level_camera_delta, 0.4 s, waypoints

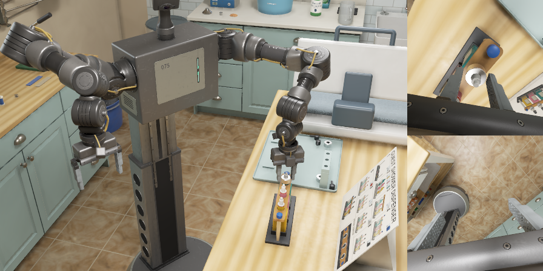R -314 823 1102, 0 100 0, -80 0 -60, 110. L 272 1085 1425, 0 100 0, 99 0 14, 41. Base. Camera 1230, -1 53 85, 100 3 0

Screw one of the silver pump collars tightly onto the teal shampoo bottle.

R499500500 L500500500500448500488 B501500500
